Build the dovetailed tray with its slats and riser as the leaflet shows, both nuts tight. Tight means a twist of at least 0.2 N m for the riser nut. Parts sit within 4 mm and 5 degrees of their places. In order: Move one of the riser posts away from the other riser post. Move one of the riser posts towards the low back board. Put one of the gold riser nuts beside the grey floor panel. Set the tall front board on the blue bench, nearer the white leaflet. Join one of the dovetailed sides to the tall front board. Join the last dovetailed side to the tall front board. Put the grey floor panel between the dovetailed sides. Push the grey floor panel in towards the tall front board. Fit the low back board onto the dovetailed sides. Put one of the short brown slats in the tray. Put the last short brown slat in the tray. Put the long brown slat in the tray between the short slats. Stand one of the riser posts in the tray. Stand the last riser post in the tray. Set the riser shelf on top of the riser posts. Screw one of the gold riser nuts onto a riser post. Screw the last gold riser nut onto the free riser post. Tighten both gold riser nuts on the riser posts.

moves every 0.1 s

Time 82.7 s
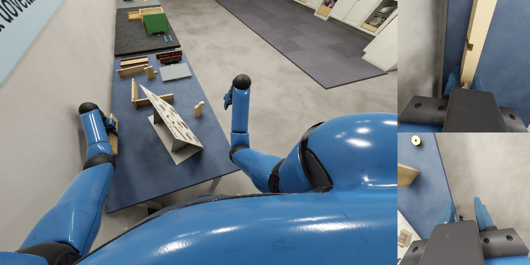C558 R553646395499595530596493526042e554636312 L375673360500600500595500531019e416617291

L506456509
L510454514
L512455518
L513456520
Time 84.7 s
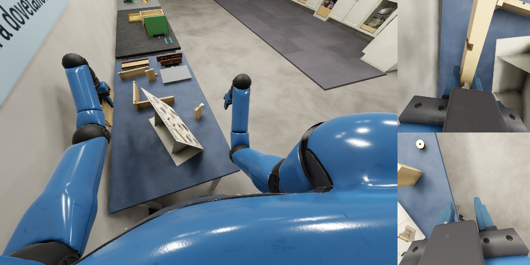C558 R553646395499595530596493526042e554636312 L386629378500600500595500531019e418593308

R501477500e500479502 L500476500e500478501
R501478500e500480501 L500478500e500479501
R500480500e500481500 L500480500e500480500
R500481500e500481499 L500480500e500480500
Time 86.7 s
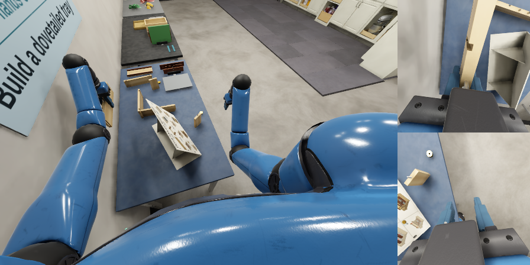C558 R553646395499595530596493526042e555636312 L387630378500600500595500531019e418593308

B491475514
B489471516
B487468518
B486465520
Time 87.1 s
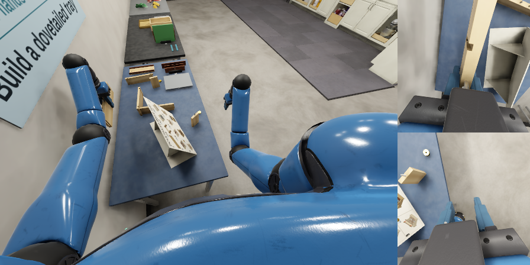C558 R553646395499595530596493526042e553636312 L387629378500600500595500531019e416593309

B485461522
B484458524
B484455526
B483453526
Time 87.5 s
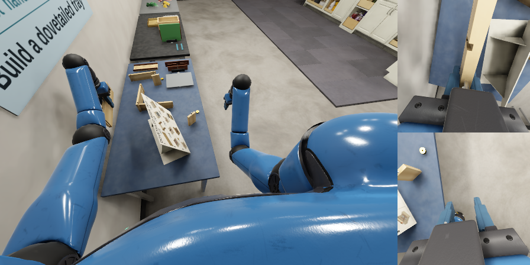C557 R553646395499595530596493526042e552636312 L386629378500600500595500531019e416593309

B482451527
B481450528
B481448529
B480448529
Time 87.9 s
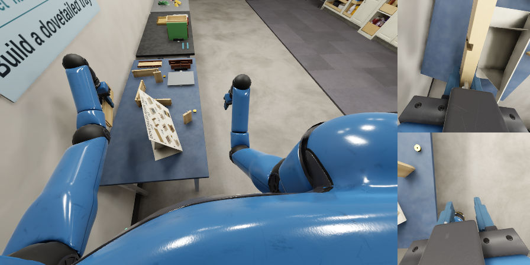C557 R553646395499595530596493526042e552636312 L386629378500600500595500531019e416593309

B480448530
B480447530
B481447529
B481449528
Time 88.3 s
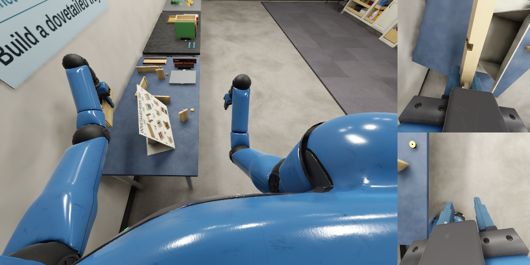C557 R553646395499595530596493526042e554636312 L386629378500600500595500531019e418593308

B482450528
B482452527
B483454526
B483457525
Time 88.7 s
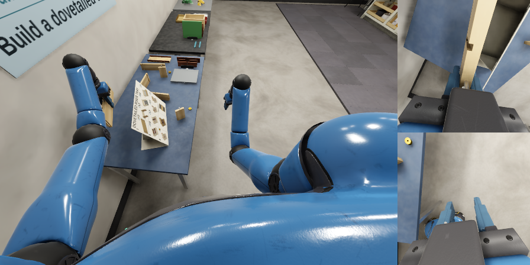C557 R553646395499595530596493526042e552636312 L386629378500600500595500531019e415593309

B484459523
B486462521
B487465519
B488469517
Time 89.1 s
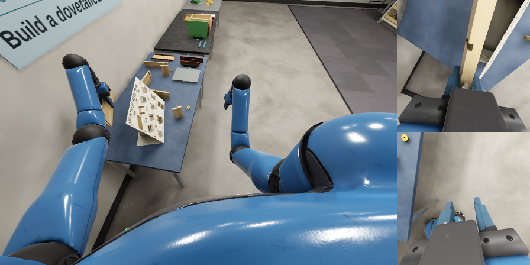C557 R552646395499595530596493526042e553636312 L386629378500600500595500531019e417593308

B489473515
B491477514
B493481511
B494485508
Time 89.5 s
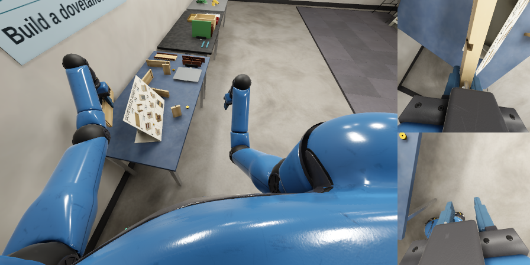C557 R552646395499595530596493526042e553637312 L386629378500600500595500531019e416593308

L499500500 B496490506
B498494504
hold
B501498501
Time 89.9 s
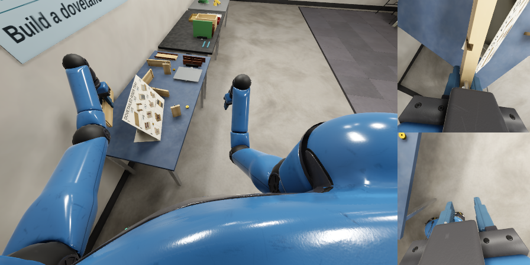C557 R552646395499595530596493526042e553636312 L386629378500600500595500531019e417593308

B503495503
B504491505
B505488507
B507485509
